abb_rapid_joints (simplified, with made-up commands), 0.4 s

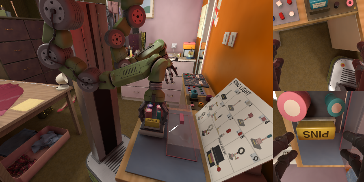R joints -36 -26 63 73 45 -144 63, 386 -34 107, 8 -19 -98, 90 44 -1, 83, tips 19 -49 147, 18 50 147, -18 49 146, -18 -49 146. L joints 66 -49 50 116 61 -122 84, 265 410 151, 40 12 -91, 21 -98 -4, 126, tips 18 74 147, 18 -74 147, -18 -74 147, -18 74 147. Torso joints 748. Base. Camera 640 -443 495, -58 68 -45, 77 64 -3
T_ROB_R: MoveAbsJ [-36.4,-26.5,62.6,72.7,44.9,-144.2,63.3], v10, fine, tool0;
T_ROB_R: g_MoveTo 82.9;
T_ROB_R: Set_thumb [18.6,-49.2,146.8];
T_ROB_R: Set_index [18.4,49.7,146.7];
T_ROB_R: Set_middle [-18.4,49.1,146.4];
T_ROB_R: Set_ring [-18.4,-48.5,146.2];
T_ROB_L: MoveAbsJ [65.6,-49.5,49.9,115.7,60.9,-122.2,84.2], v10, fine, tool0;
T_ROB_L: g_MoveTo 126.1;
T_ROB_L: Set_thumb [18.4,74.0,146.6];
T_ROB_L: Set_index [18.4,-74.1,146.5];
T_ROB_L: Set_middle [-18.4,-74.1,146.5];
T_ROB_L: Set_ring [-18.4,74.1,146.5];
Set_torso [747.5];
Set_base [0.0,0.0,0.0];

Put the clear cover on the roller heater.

T_ROB_R: MoveAbsJ [-30.9,-11.7,61.1,61.8,53.4,-138.6,58.5], v300, fine, tool0;
T_ROB_R: g_MoveTo 52.7;
T_ROB_R: Set_thumb [18.6,-35.7,146.8];
T_ROB_R: Set_index [18.4,30.3,146.7];
T_ROB_R: Set_middle [-18.4,29.4,146.4];
T_ROB_R: Set_ring [-18.4,-28.6,146.2];
T_ROB_L: MoveAbsJ [65.6,-49.4,49.9,115.7,60.8,-122.1,84.1], v10, fine, tool0;
Set_base [-0.1,-0.2,0.0];
